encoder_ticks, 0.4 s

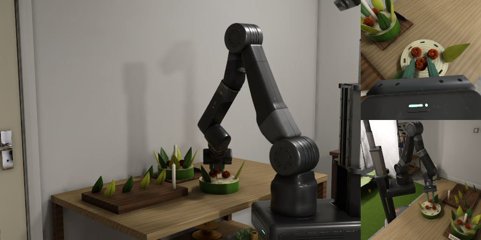R joints 53 36 108 90 -30 125, 241 -425 93, -9 -71 -70, -99 12 0, 31. Torso joints 450. Base. Camera 536 1431 533, -8 -99 -13, -100 8 -1
2649,2457,3274,3068,1705,3465,31,450,0,0,2048

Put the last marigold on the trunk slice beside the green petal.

2645,2473,3276,3042,1702,3499,30,450,0,0,2048
